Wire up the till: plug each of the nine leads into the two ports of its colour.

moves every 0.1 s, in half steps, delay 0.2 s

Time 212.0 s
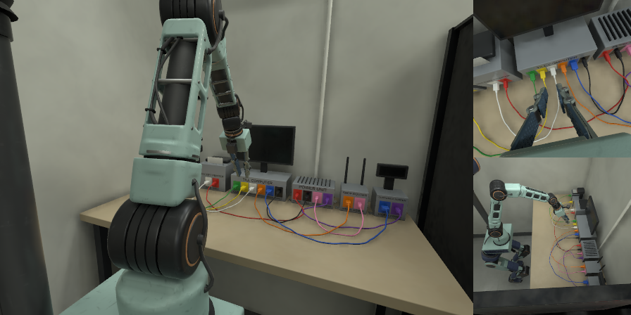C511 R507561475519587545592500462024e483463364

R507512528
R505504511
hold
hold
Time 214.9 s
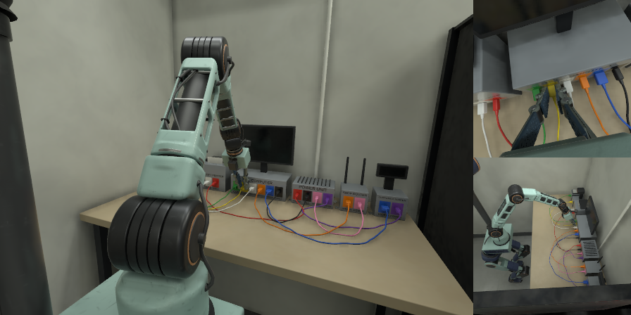C511 R510579493519587545592500461017e485476385

R513496523508500498500
hold
hold
R507496514505500497500
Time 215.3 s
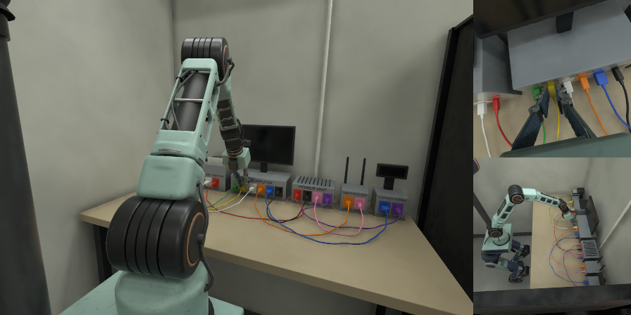C511 R510579493519587545592500462017e486476385

R503498505504500498500
R500498500
R499500498502500499500
hold
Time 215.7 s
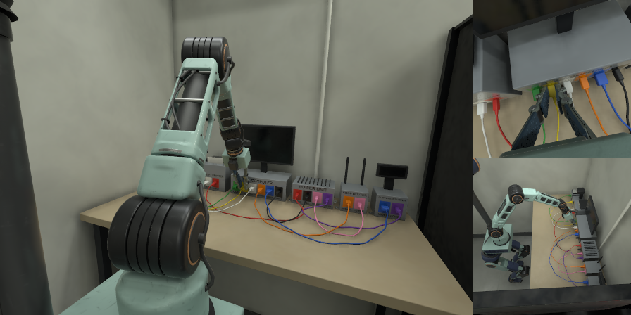C511 R510579493519587546593500462017e486476385

R499498498
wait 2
R499500498500500500510
R499498498500500500508
hold
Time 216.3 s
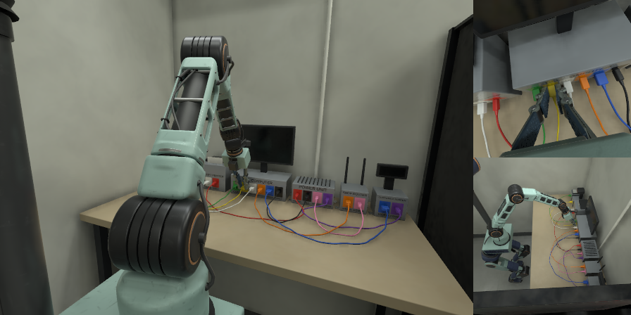C511 R510579493519587546593500462017e485475384

R502500499
hold
hold
hold
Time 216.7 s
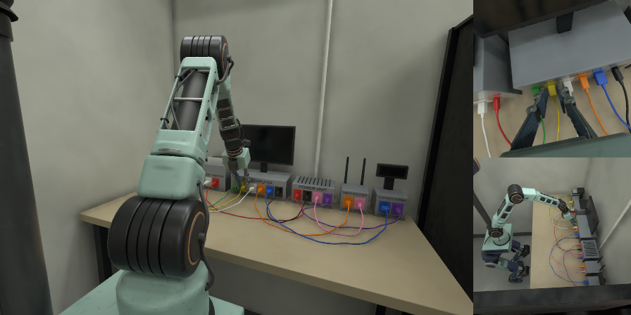C511 R510579493519587546593500462025e485475384

R497480493
R493460486
R491450482
R494456483
R497474490
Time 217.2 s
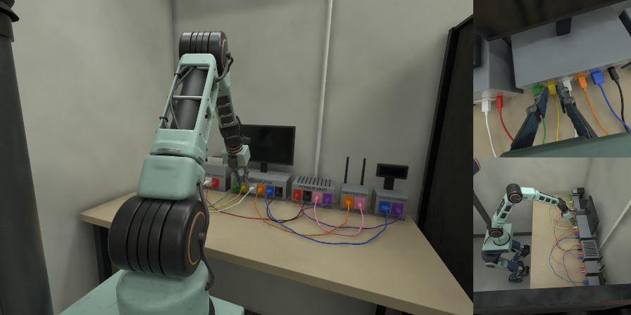C511 R509575491519586546593500462025e485473382

hold
hold
hold
hold
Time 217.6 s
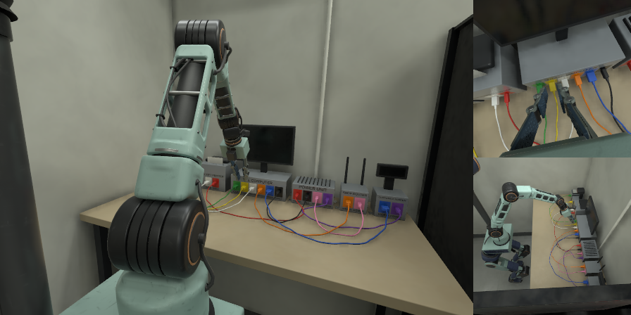C511 R508569489519587546593500462025e484470378

R494484483501500502540
R491466462501500502540
R486442438500500500540
R483432424500500500540
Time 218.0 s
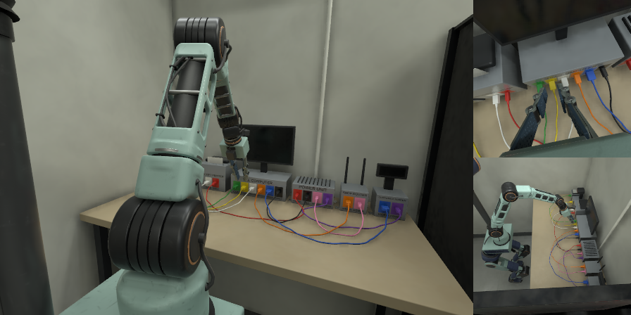C511 R507567487519587546593500462032e484470376

R480426418500500500540
R482430422
R484440434
R487452446
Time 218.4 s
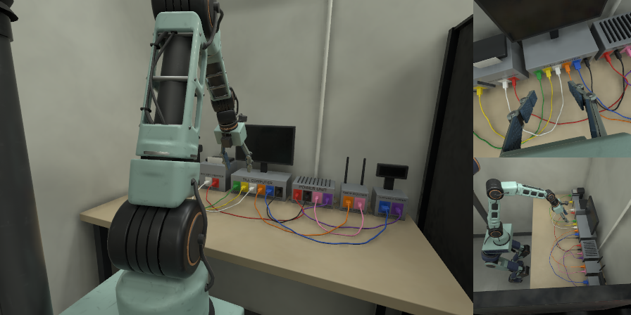C511 R504552471519586547593500462086e481461358

R491468462
R494480478
R497490490
hold
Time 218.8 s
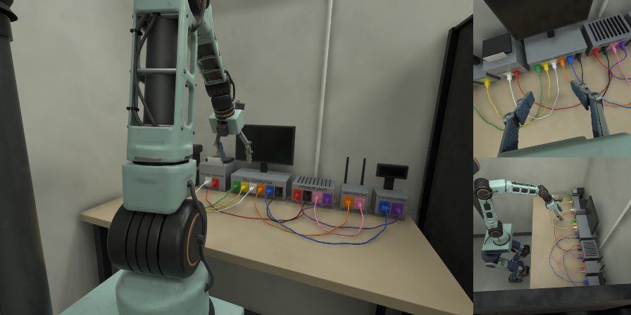C511 R501543460519586547593500462090e478457344

hold
hold
hold
hold
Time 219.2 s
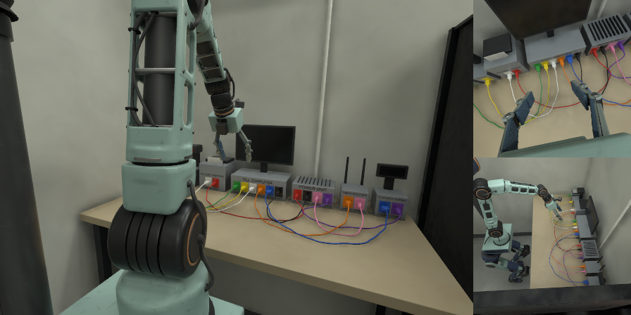C511 R501542459519586547593500462090e478457342

hold
hold
hold
hold
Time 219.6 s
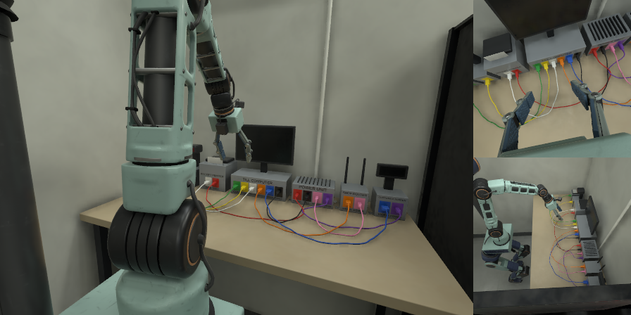C511 R501542459519586547593500462090e478457343

hold
hold
hold
hold
